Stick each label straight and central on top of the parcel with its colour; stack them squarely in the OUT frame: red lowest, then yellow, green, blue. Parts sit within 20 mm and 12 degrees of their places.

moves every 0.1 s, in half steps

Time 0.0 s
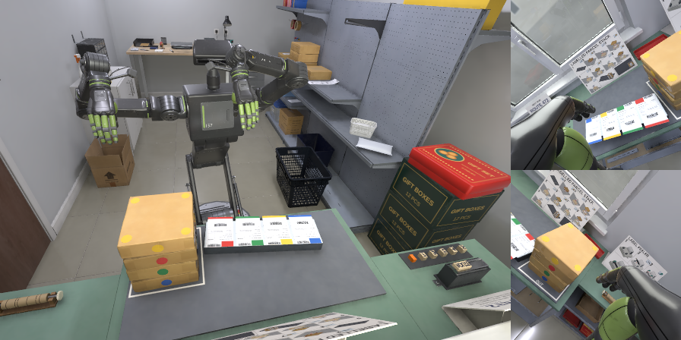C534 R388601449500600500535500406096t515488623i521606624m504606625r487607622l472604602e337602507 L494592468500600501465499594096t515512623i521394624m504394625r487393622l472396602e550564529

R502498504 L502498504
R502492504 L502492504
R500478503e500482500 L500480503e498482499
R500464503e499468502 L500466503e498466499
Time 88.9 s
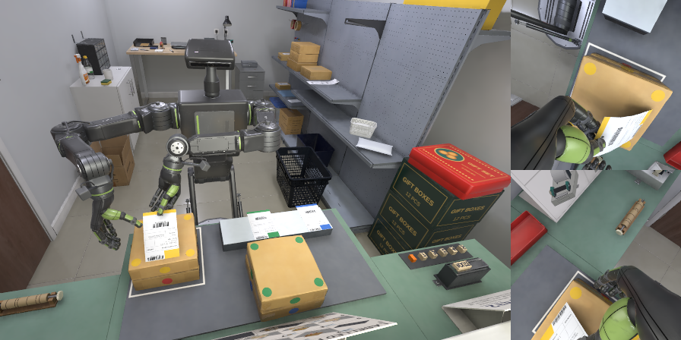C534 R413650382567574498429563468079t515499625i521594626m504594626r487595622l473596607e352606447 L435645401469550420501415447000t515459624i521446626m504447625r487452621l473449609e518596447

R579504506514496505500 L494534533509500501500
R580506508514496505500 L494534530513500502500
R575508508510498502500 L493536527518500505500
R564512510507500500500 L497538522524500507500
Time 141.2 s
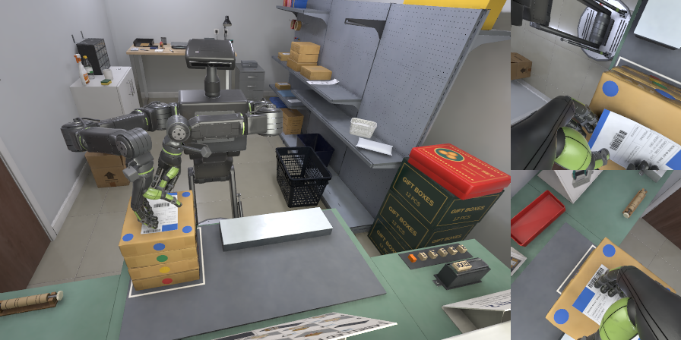C534 R443632386564577507427563475079t515499625i521594625m504593625r488594622l473596607e372595432 L434633411463567435505432427031t515475625i521431625m504428625r487431621l472429609e518583450

Rm500506500 Lm500504501
Rr499506499 Lm500503500
hold
hold
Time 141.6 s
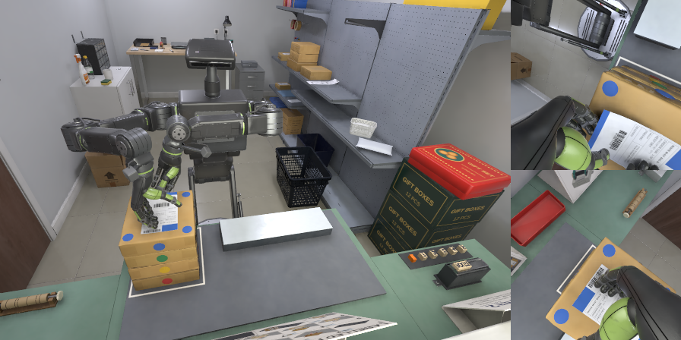C534 R443632386564577507427563475080t515499625i521595625m504593625r488594622l473596607e372595432 L434633410463567435505432427029t515475625i521432625m504432625r487431621l472429609e518583450

Rr499507499 L498494516
Rm499506500 L494488530t500505500i500495500m500495500r500495500l500495500
L494484537t500517500i500483500m500483500r500483500l500483500
R500506503m500507500 L498482538501502498500t500524500i500475500m500476501r501480501l500479498
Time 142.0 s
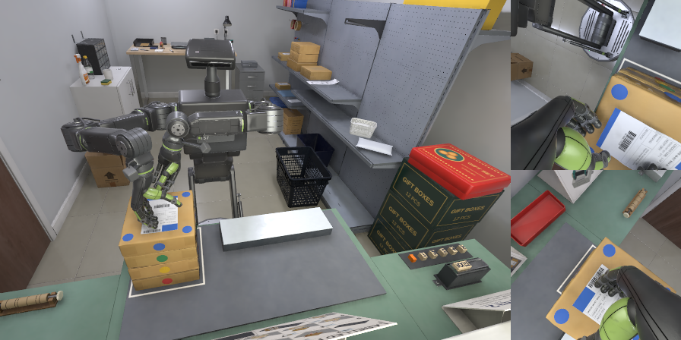C534 R443632386564577507427563475080t515499625i520595625m504594625r488594622l473596607e372595432 L433632415463567435505432427042t515482625i521424626m504425625r487424622l472421610e519581451

R500492503i501501500 L508482530500510493500m500481500r500482500
R500476507 L518480523499518487500t500510499r500489500
R495472521i500499501r499504500 L528476520497524483500l500497499
R492476539i500499500m500497500r500497501 L533476519498526482500
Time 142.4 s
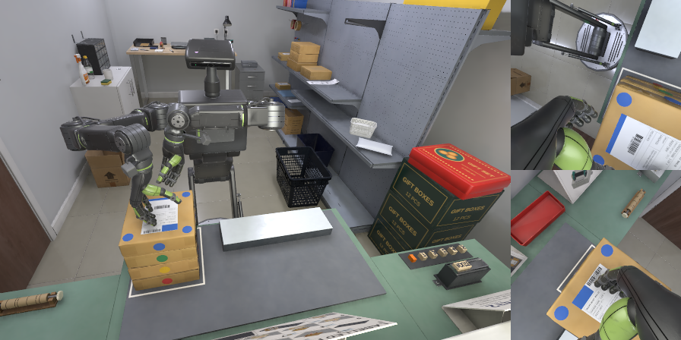C534 R443629386564576508427564476083t515499624i521596625m504600625r487600621l473596607e371594433 L435628420462569439494432427079t515500625i521406626m504406626r487406622l472407608e520577452

R490486549m500495500r501495501 L536476518497528480500l500498499
R490494549i500499500m500495500r501495500 L536476518497528480500
R491504545 L536476515498526482500
R492514539 L534476514498524482500l500500501
